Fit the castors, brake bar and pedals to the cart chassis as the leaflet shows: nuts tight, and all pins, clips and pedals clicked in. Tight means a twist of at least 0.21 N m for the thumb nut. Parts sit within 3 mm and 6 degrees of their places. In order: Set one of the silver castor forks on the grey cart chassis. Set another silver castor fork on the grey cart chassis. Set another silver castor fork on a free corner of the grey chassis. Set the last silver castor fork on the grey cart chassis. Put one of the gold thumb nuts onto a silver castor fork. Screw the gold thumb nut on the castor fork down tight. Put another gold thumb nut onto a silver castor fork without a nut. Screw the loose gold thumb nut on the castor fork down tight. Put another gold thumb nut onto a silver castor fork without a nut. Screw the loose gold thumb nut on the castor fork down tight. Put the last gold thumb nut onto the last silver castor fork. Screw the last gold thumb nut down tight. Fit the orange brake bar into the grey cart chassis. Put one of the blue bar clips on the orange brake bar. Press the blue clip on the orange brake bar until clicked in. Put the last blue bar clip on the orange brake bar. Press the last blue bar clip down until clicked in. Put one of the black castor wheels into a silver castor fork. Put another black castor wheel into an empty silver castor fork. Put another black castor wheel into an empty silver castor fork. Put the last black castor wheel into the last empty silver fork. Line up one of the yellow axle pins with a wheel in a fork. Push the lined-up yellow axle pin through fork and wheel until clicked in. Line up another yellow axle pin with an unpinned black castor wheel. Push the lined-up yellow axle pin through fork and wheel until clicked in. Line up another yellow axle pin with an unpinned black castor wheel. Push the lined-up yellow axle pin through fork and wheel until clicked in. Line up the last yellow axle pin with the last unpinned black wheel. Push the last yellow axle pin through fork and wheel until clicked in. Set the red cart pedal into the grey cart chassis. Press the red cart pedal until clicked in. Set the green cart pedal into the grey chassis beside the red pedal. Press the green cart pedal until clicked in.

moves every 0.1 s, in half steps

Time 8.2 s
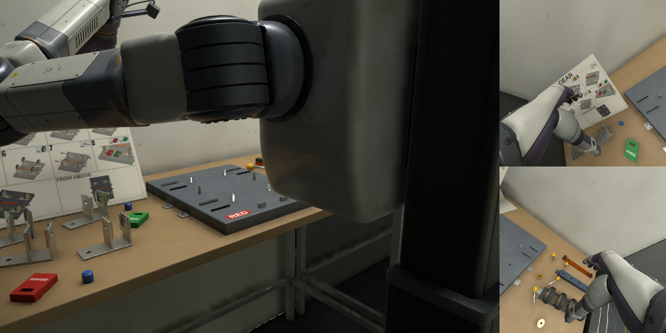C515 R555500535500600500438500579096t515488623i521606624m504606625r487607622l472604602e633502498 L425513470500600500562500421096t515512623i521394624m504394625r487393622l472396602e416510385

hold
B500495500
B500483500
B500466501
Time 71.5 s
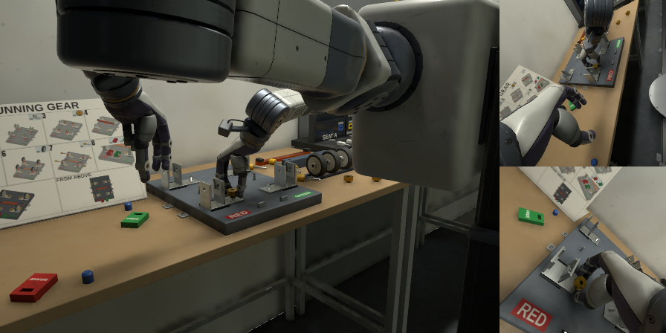C515 R494572468500600500433500574029t515523625i524569625m507567625r490543556l478542551e556521520 L463541407500600500487500401055t515488624i524418626m506419626r490459566l479461559e491490309

Ri500504500m500506500r500497505l501498505
Rt501500500m500501500r500499506l500499503
hold
Rt500501500r500500504l501498503
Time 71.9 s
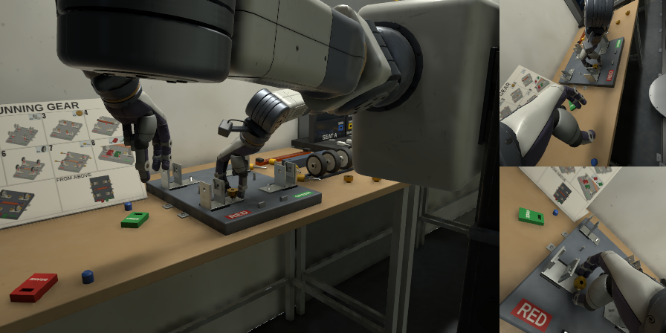C515 R494572468500600500433500574037t515521625i524573626m507573625r490540563l478540556e556521520 L463541407500600500487500401055t515488624i524418626m506419626r490459566l479461559e491490309

hold
Rr500500502l501499503
R498500499
R499502497r500500501
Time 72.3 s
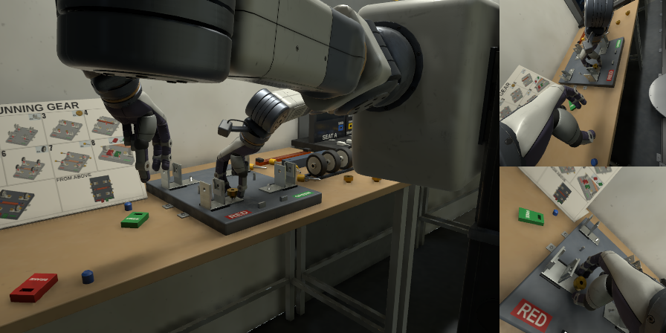C515 R494572468500600500433500574036t515521625i524573626m507572625r490540566l479539559e556521520 L463541407500600500487500401055t515488624i524418626m506419626r490459566l479461559e491490309

hold
R501502498
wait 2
R497500501
R484500509499500502500
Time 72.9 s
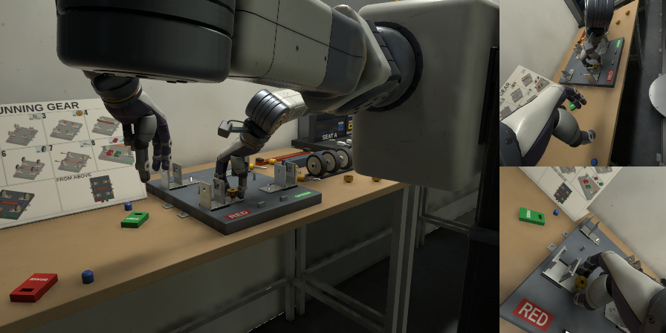C515 R494572468500600500433500574036t515521625i524573626m507572625r490540566l479539559e555521519 L463541407500600500487500401055t515488624i524418626m506419626r490459566l479461559e491490309

R467500519
R464500521
R468500517
R477500522500502500500t501510499
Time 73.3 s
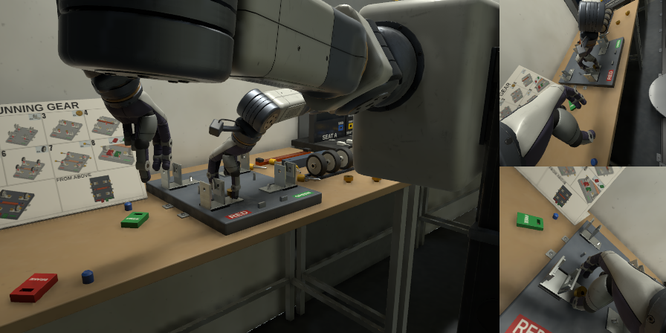C515 R488572470500600499432500574046t515511625i524573626m507572625r490540566l479539559e555521519 L463541406500600500487500401055t515488624i524418626m506419626r490459566l479461559e491490309

R485500528t500513499
R496502534t498515498
R506502535t494517498
R518502530t490513498
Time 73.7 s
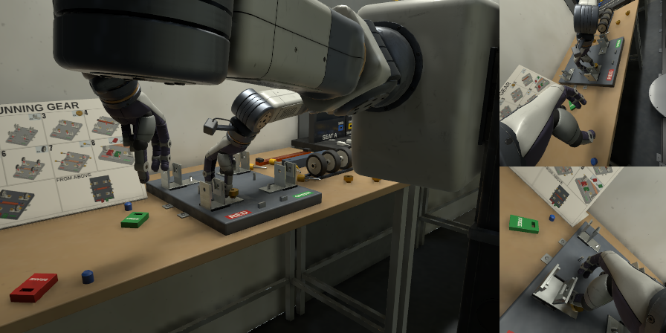C515 R486572474500600499433501574038t526520624i524573626m507572625r490540566l479539559e556521520 L463541406500600501487501401055t515488624i524418626m506419626r490459566l479461559e491490309

R526502523t488511498
R530502507t486502499
R527502492t491496500e509498509
R519500481t494494501e498498499
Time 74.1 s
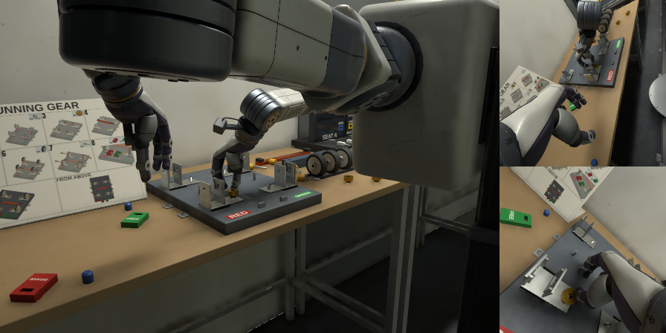C515 R491572476500600499433500574027t511531622i524573626m507572625r490540566l479539559e560521523 L463541407500600500487500401055t515488624i524418626m506419626r490459566l479461559e491490309

R509500478t502492502e492498494
R501502476t505492502
R494502477t508492502
R484500478t510493502
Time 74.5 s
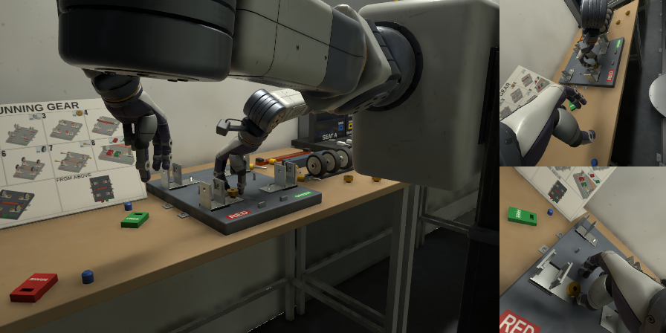C515 R492572473500600500433500574035t507522624i524573626m507572625r490540566l479539559e558521522 L463541407500600500487500401055t515488624i524418626m506419626r490459566l479461559e491490309

R474500481t512496501
R470500493t513501501
R469500506t511506500
R478500520t506510499
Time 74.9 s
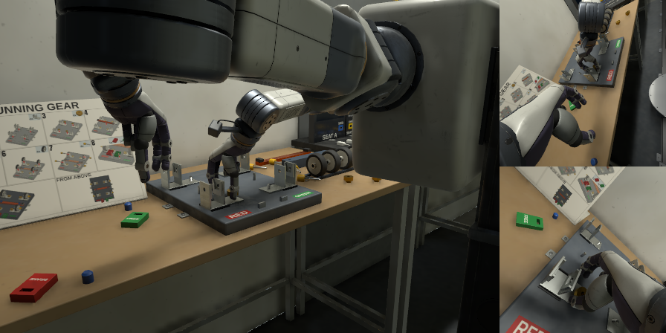C515 R488572470500600499433501574044t520514625i524573626m507572625r490540566l479539559e555521519 L463541406500600500487500401055t515488624i524418626m506419626r490459566l479461559e491490309

R487500525t501510499
R498500529t497509499
R507500529
R516500525t493505499
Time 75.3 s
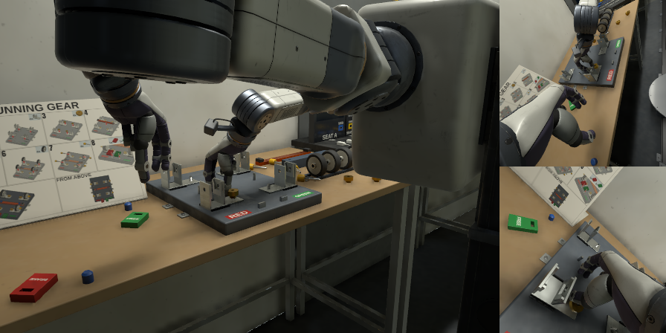C515 R486572474500600499433500574033t527525624i524573626m507572625r490540566l479539559e557521521 L463541406500600500487501401055t515488624i524418626m506419626r490459566l479461559e491490309

R525502518t491501500
R528502506t488496501
R531504494t486492501e509498509
R524504481t488488502
